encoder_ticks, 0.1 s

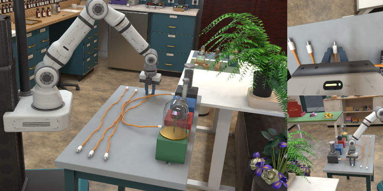R joints -8 31 105 18 39 -73, 596 118 14, 8 21 -97, 92 -39 -1, 26. Torso joints 362. Camera 290 -1605 687, 14 92 -37, 99 -13 6
1959,2406,3242,2256,2490,1220,26,362

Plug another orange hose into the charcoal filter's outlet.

1959,2407,3243,2257,2487,1219,0,362
